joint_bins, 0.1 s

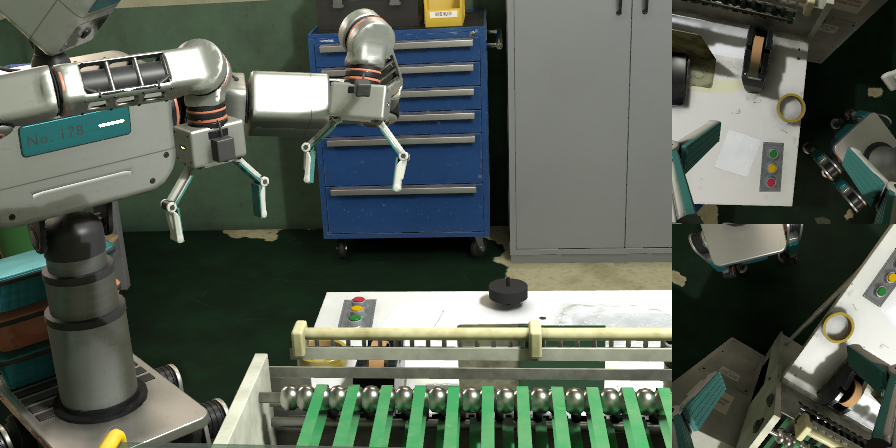R joints 118 -2 -94 79 -101 108 -134, 488 84 287, 0 0 -100, 0 100 0, 144. L joints 78 62 -44 110 145 -128 45, 519 333 302, 15 -32 -94, -76 -64 9, 144. Torso joints 240. Camera 1857 -650 837, -77 54 -34, 60 80 -7

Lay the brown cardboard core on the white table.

128 128 128 128 128 128 128 255 129 123 125 125 124 127 129 244 128
